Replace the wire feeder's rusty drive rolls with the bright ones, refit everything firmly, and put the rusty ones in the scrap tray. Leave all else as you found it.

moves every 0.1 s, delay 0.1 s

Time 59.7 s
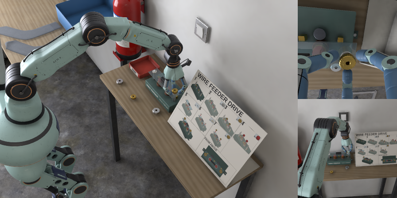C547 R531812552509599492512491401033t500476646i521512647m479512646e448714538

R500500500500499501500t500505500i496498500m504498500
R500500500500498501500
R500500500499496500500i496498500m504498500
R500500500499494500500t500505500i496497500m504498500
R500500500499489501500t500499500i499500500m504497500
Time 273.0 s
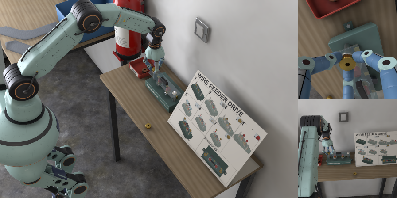C547 R508813590500600500584500445020t500482646i516508646m486511646e440710553

R499499500500556500500
R499499500500556500500
R499499500500558500500
R499499500500558499500
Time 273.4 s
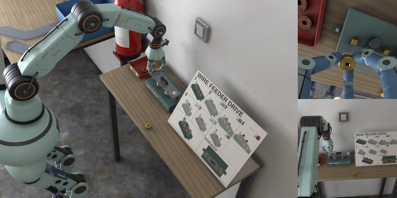C547 R508813590500600500514500401020t500482646i516508646m486511646e440710553

R499499499500557499500
R499499500500554500500i479492489
R499499500500547500500
R499499500500535500500i478495489m517484488
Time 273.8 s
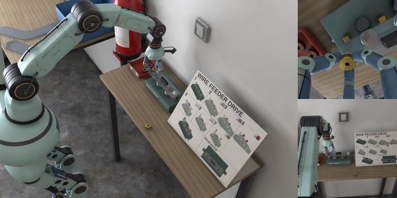C547 R508813589500600500440500420020t500482646i517506646m488513646e440710553

R499499500500519500500
R499499500500506500500i477498489m514480488
Rt501516492m512479489
hold
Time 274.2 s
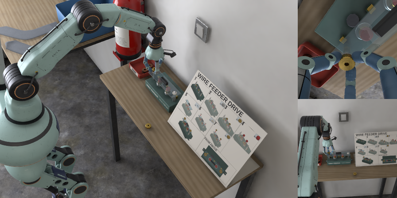C547 R508813589500600500427500431020t500481646i515508646m489513646e440710553

Rt500512495i485495493m512487492
Rt500504498i495498498m504495498
Rt500499500i501500500m499501500
Rt500497500i503501500m497502500
Rt500495500i504502500m496502500
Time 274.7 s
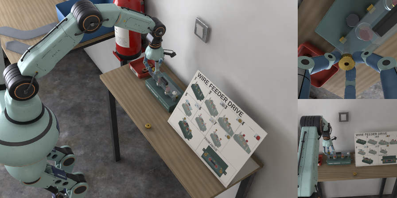C547 R508813589500600500427500431023t500479647i517509646m488514646e440710553

Rt500494500i505504500m491501500
Rt500497500m492499500
hold
R500499500m497498500
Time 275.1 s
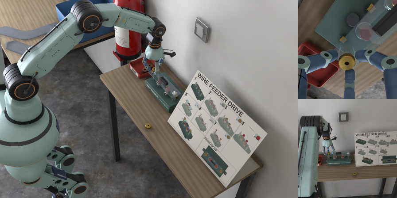C547 R508813589500600500427500431035t500474647i522512646m480515646e440710553

R500492500500499500500
R500484498500495500500
R497482491500480500500
R495485482500464500500
